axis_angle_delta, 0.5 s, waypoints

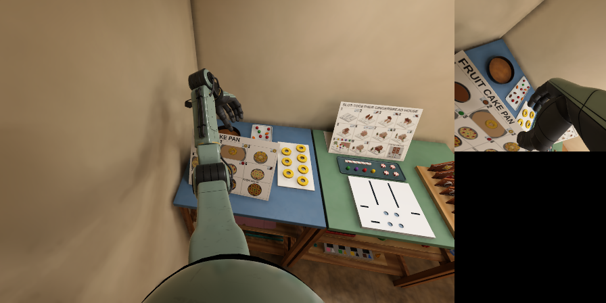R 801 34 341, -23 -44 -87, 97 -16 -18, 60, tips 20 17 148, 27 96 150, 5 96 150, -16 96 145. Base. Camera 109 7 925, 67 5 -74, 7 -100 0

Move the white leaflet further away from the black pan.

position: 0.3 0.4 -0.4; rotation: 0.60 -0.78 0.21 0.6; gripper: 6.0; thumb: 0.0 -0.1 0.0; index: 0.0 0.0 0.0; middle: 0.0 0.1 0.0; ring: 0.0 0.0 0.0
